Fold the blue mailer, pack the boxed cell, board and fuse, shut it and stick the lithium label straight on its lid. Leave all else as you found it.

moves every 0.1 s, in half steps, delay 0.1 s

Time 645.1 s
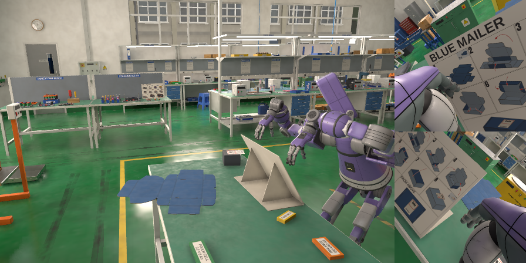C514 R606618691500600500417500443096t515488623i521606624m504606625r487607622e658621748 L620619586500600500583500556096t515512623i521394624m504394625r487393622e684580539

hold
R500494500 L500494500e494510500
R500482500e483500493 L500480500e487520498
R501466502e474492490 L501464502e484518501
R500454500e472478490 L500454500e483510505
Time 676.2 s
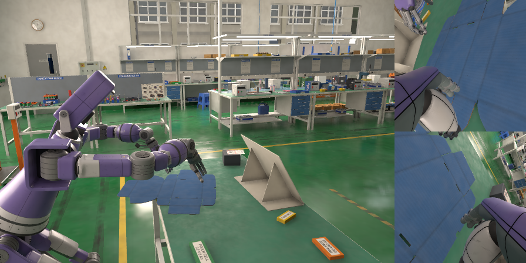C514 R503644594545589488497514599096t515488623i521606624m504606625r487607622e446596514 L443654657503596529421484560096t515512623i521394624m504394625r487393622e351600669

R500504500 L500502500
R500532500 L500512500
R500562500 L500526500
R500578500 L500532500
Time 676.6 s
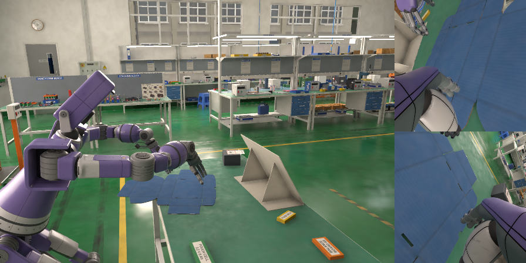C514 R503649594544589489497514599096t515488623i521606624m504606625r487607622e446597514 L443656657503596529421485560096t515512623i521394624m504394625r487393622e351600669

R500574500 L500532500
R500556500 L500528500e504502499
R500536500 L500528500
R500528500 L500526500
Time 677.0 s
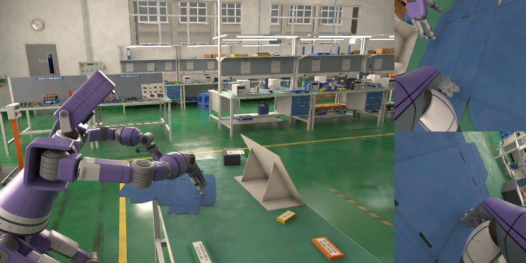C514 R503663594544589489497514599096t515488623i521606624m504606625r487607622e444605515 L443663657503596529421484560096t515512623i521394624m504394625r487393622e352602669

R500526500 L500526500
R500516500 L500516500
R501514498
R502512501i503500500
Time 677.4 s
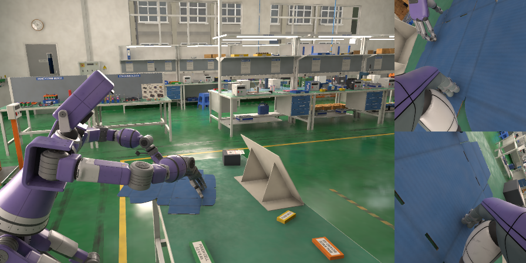C514 R502665594545589490497513599096t515488623i519606624m504606625r487607622e443608516 L443665656505596528421486560096t515512623i520395624m504394625r487393622e352603669

hold
R502512499 L501512502
R498512491i504501500 L508512508503504503500i502499500
R495512482 L519512514503506503500
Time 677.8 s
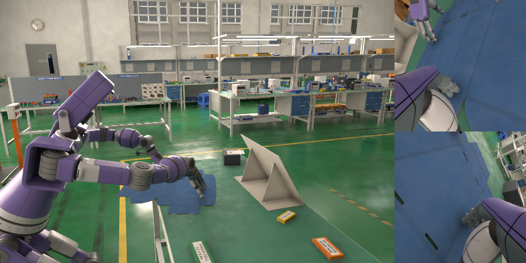C514 R502665594545589491497512599096t515488623i519606624m504606625r487607622e443608515 L443665657505596528421487560096t515512623i521395624m504394625r487393622e351603669

R487510473495500503500i505498501e507494469 L532512521506510502500
R483508464495500505500i505495502 L539512523508512500500
R480508459494500507500i506493503 L546512523511514499500i499500500
R480510461494500507500i505492503 L548512522511514497500i498501500
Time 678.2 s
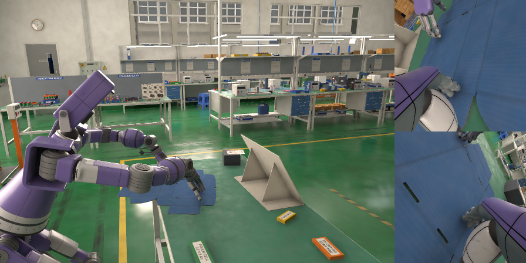C514 R499666589543590490497512599096t515488623i520611622m504606625r487607622e445607508 L450665660510595529427487567096t515512623i523393624m504394625r487393622e356604668

R477510463496500507500i505491504 L553512519511514497500
R477510465496498507500i504490504 L555512513511514497500i498502501
R475510464493498509500i504490504 L556510507509514496500
R474510466493500509500i504490503 L557512505509514496500
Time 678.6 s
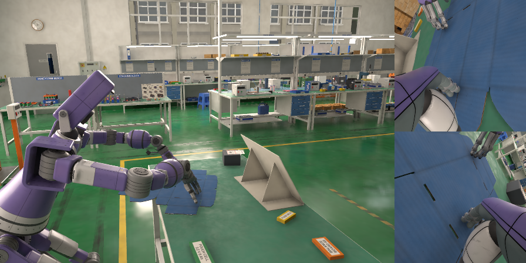C514 R494666581540591491496512599096t515488623i521608623m504606625r487607622e445608499 L461665663518593532434487574096t515512623i520394624m504394625r487393622e365607665

R471512469493500509500 L560512502509514496500
R471512471 L559512496509514496500i501502501e557504474
R470512473493498509500 L561512490509514496500i501503501
R471514476493498509500e500490479 L559512487509514496500
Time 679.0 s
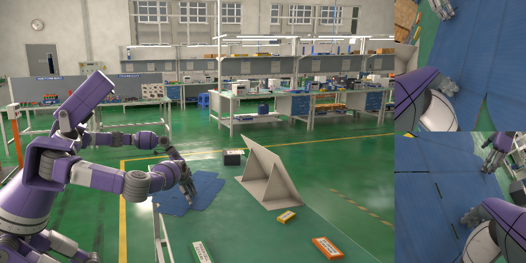C514 R488665576536593490496512599096t515488623i521604624m504606625r487607622e445608491 L474665663527591533442488581096t515512623i520393624m504394625r487393622e376610660

R471514477492500508500e498492483 L561512482507514498500i502502501
R469512477492500508500i505495502 L562512478506516500500
R470514481493498509500i505495501 L563512474506516502500
R471514484493498509500i505494502 L560512471505514504500
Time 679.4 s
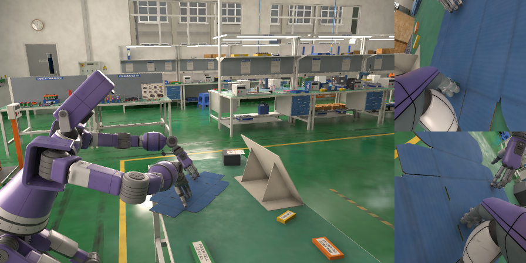C514 R482665572532594490496512599096t515488623i521605624m504606625r487607622e444607486 L487665658534589531452488587096t515512623i520395625m504394625r487393622e389610652

R475514487i505494502 L549512474505512504500i502500500
R482514489493498504500i505493502 L535512479504508501500
Ri504492502 L520512489
L509508496i502498499
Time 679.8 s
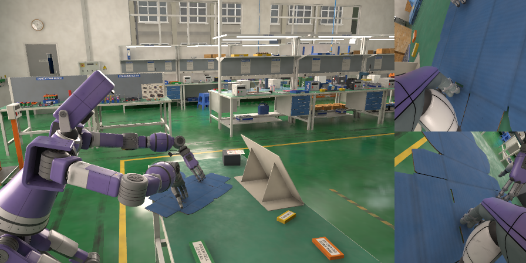C514 R478665570529595490495512599096t515488623i521604625m504606625r487607622e443607482 L495665653536589528459488590096t515512623i521397625m504394625r487393622e403608639

Ri504492502 L504490501503494505500i502497499
R497514495i504492502 L500470500502490507500i502496499
Ri504492502 L481462495500486506500i500495498
Ri503491502 L457466490496482507500i499497499
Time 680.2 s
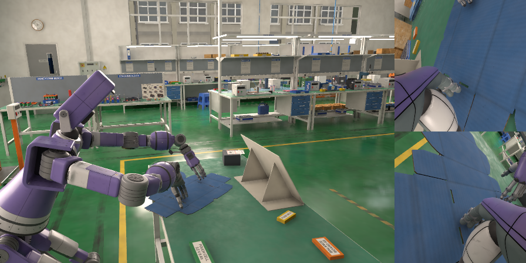C514 R478665570529595490495512599096t515488623i521603625m504606625r487607622e443607482 L495661653532590530455486588096t515512623i523395625m504394625r487393622e403606639

Ri503490502 L431480485493478509500
Ri503490502 L413492478493476511500e409496575
Ri503490503 L404498473493478511500i499501500e410490564
Ri503489503 L402500473491478510500e411490552
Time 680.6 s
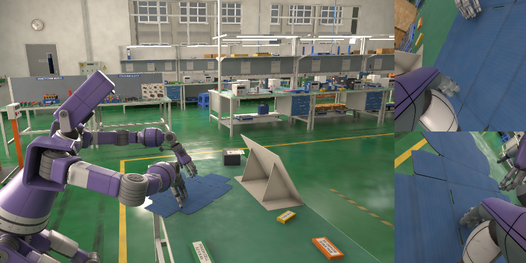C514 R478665571529595490495512599096t515488623i521601625m504606625r487607622e443607482 L479658649521593531442486580096t515512623i522394624m504394625r487393622e386606655

Ri503490502 L402500473491478510500e418488542
L404500473491478510500
Ri503491502 L406500474491478510500
L405500476493478511500
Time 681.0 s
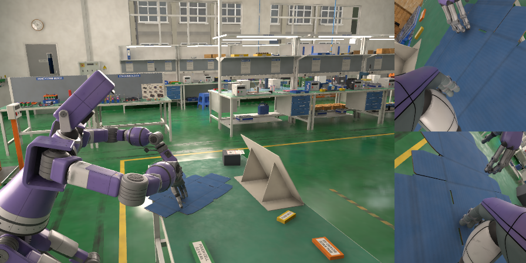C514 R478665571529595490495512599096t515488623i521601626m504606625r487607622e443607482 L456658643510595529430486570096t515512623i521394624m504394625r487393622e368604665

Ri502491502 L418498480493480511500
L438498485494484507500
L465500490496492505500
hold
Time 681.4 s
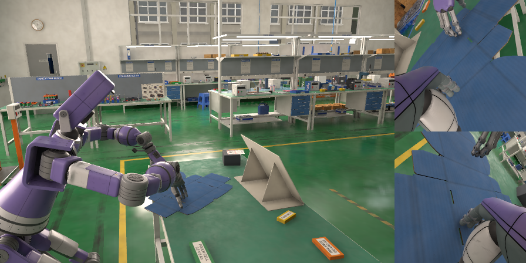C514 R478665570529595490495512599096t515488623i521601626m504606625r487607622e443607482 L440657639501597525422485561096t515512623i521394624m504394625r487393622e354601669

hold
L502500501
L500500500
R502496499492500498500 L486500492501510498500
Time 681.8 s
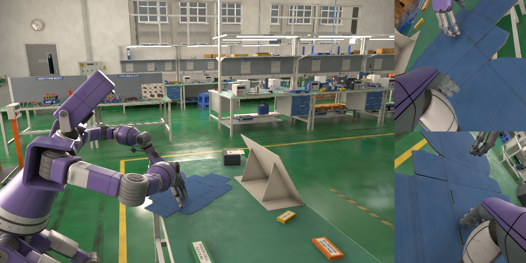C514 R478665570529595490495512599096t515488623i521601626m504606625r487607622e443607482 L439657639500597525422484561096t515512623i521394624m504394625r487393622e353600669

R508472510493500496500 L467502478501524496500
R520466532496500493500 L454502471504534495500
R531480554498500491500i499508498 L452500470504536495500
R536494566498500491500i498512497 L450500472503536497500
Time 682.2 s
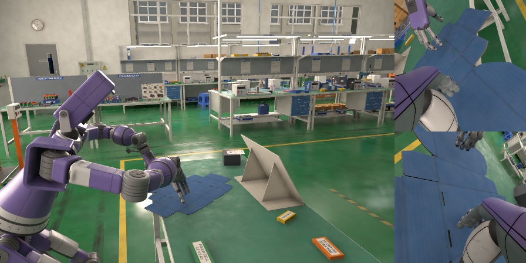C514 R481660575532594488495514599096t515488623i523592627m504606625r487607622e445605486 L432657634508596526434485574096t515512623i521394624m504394625r487393622e348599670

R537498568500500492500i498511497e507494574 L452500472501534496500
R537506562502500492500i499506498e502498569 L450500470501536496500
R531518552500500492500 L452500470501536496500
R520524534i500501500 L454502471503534497500
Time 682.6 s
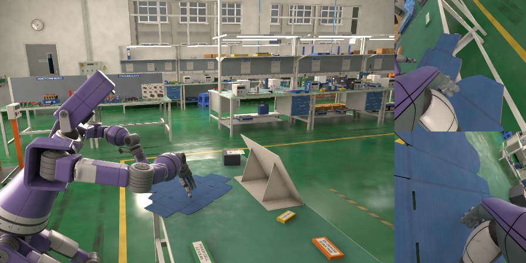C514 R489661589537592488496515599096t515488623i521605624m504606625r487607622e446604502 L422657628518595524455486588096t515512623i521394624m504394625r487393622e340596670

R506522514 L456502473503534497500
R502518501 L461512477501530496500
R500516500 L468526481501522496500
R500512500 L480538488501512498500
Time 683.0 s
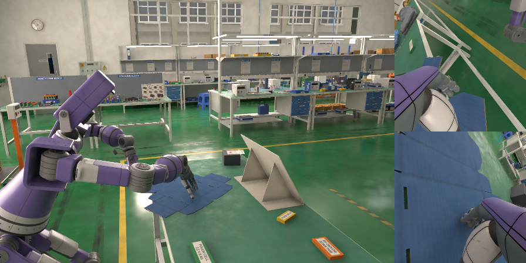C514 R491665592538592488496515599096t515488623i521606624m504606625r487607622e445606508 L413659622527594521477485596096t515512623i521394624m504394625r487393622e335594670

R501512498 L493544496
R501512498498500499500 L500532500
Ri501501500 L501514502
hold
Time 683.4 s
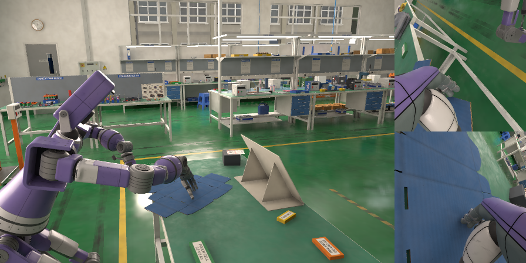C514 R490665592539592490496513599096t515488623i520605624m504606625r487607622e445607507 L411666621528594520480485597096t515512623i521394624m504394625r487393622e334596670

hold
R497510495 L503500526500496500500
R493510488495502503500i502502499 L505500551501492498500
R485508479496500505500 L500500566501488496500
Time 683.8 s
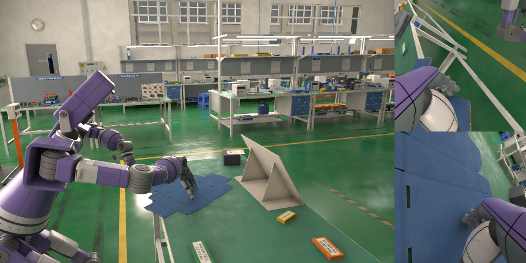C514 R490665592539592490496513599096t515488623i519607624m504606625r487607622e445607507 L412666625528594521478485597096t515512623i521394624m505392625r487393622e334595670

R480506474496500505500 L495500571502484494500
R479506471496500505500i504500500 L497500572502482494500m498502500
R481508470496500505500i504500500 L504500569502480494500m498503500
R481508470496500505500 L514502564503482497500m499503501
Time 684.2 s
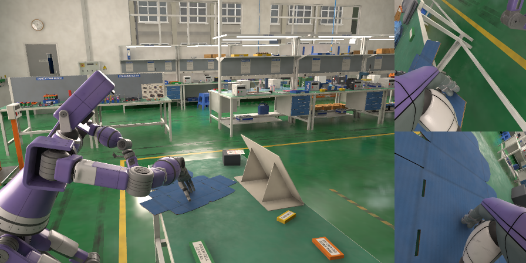C514 R486665587536593489496513599096t515488623i520606624m504606625r487607622e445607501 L411666640529593524467486593096t515512623i521394624m504393625r487393622e327590669

R479508469494500507500i504500500 L520502562503482497500m500500501
R479508471494500507500 L528502557504482495500i500502501m501499500
R481508472496500505500 L533502555504480495500
R481508470496498505500 L539502548504480495500
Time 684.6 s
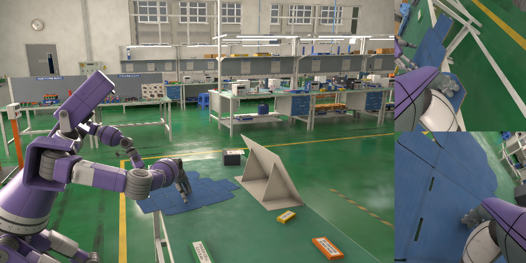C514 R482665581533594489496513599096t515488623i520605624m504606625r487607622e445608495 L416666653529591530454486588096t515512623i521391623m504394625r487393622e326589669

R481508470496498507500i504501500e499492475 L544504543504482495500i500505502
R479508471 L551506539505482497500
R481508472495500505500 L557510532505482497500i499507502
R481508470494500507500 L562510525505480497500i500507502
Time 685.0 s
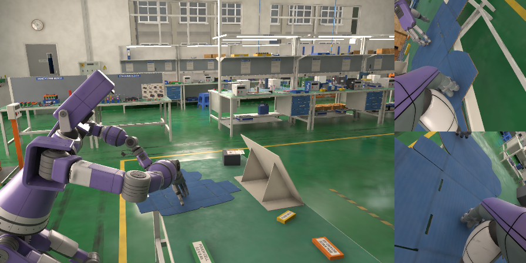C514 R478665576530595489495513599096t515488623i522608623m504606625r487607622e445607489 L426665662528590534442487581096t515512623i521392623m504394625r487393622e331592669

R481508472 L566510518507480498500e549524503
R483508472496500505500i503497501 L570510511509482498500i501506502e558522501
R483508472496500507500i502496501 L574510504509482498500i502506502
R483508472i502495502 L574510495506480500500
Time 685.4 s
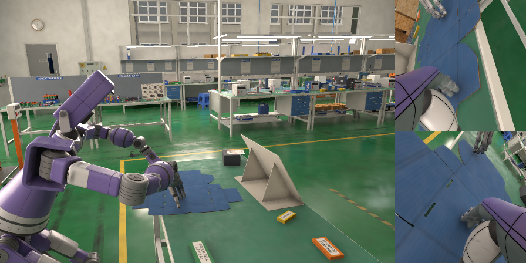C514 R475665570527596489495513599096t515488623i522609623m504606625r487607622e444607483 L440665665526588540431488572096t515512623i520394624m504394625r487393622e341598670

R483508472495498505500i501494502 L577512490506480500500
R488508482i501493503 L586512488508482500500i502506502
L591512492508482500500i502507502
Ri501494502 L578512495508484500500
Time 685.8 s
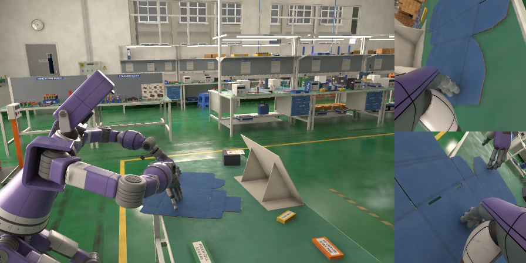C514 R472665567525596488494514599096t515488623i522608623m504606625r487607622e443606479 L455665663523587544423488563096t515512623i520397625m504394625r487393622e356604668

Ri501494502 L557512495506488502500i502506501
L529512500i502506502
Ri501493502 L512514503505496504500i501504501
Li500503501
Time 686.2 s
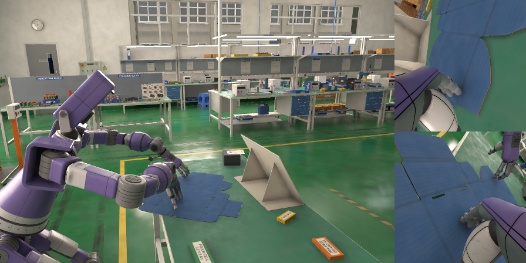C514 R472665566525596488494514599096t515488623i522607624m504606625r487607622e443606479 L467665662521586547418489556096t515512623i522402626m504394625r487393622e367607665

Ri501493502
R501510496 L496512505
Ri500493503 L481492507503504505500i500501500
L462472508500510506500i500502500
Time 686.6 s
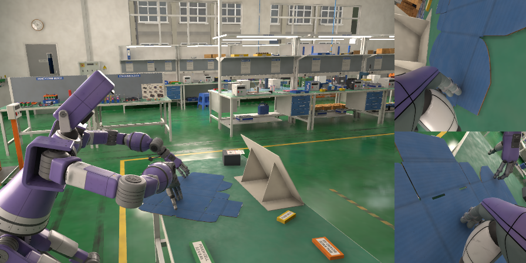C514 R472665567525596488494513599096t515488623i522607624m504606625r487607622e443606479 L467665662521585548418489556096t515512623i522402626m504394625r487393622e367607665

L439474504499512504500i500499500
Ri500493502 L421492501499512504500i499493498
L422516504499510504500i499492498
R501510496496502501500 L437528503497508503500i500494498
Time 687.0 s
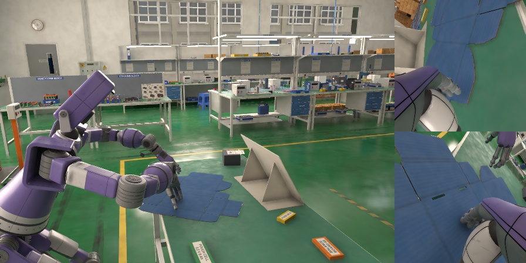C514 R472665567525596489493513599096t515488623i521606624m504606625r487607622e443606478 L455661663523586546423487563096t515512623i521400626m504394625r487393622e355603668

L465530501
R499510496 L492524500
R487508501495500503500 L523514498500496500500e521504498
R474508505495500505500 L542510499502492501500
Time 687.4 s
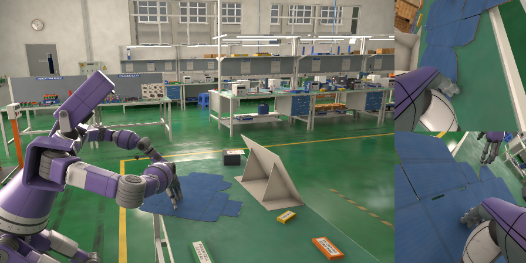C514 R471665567524596489494513599096t515488623i521605624m504606625r487607622e443607478 L447666663524587544426487566096t515512623i520397625m504394625r487393622e348602669

R460508510494500507500 L552508500504488501500i502496499
R453508512496500507500 L549508501504484499500i502495498
R458508509496500507500 L542510499504486499500i502494498
R468508504494498507500i503499500 L532508496504490499500i502495498
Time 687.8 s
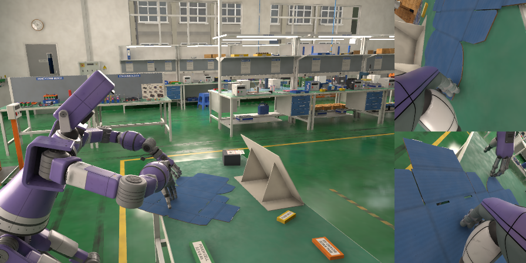C514 R463665569520597488494513599096t515488623i519600626m504606625r487607622e443607479 L456666663522586547420488559096t515512623i520396625m504394625r487393622e356604668

R481508501495498505500i504499500 L519508497504494501500
Li503495498
Ri504498501
Ri503497501
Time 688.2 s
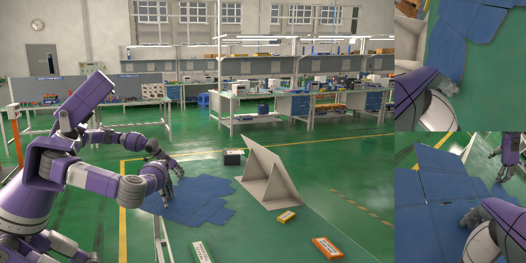C514 R460665570519597487493514599096t515488623i520600625m504606625r487607622e443607480 L460666662521585548418488556096t515512623i520395624m504394625r487393622e360606667

Ri503497501
Ri503497501 Li503495498
R497510495 L509508496503498503500
R498512493i503497501 L521508493503496503500
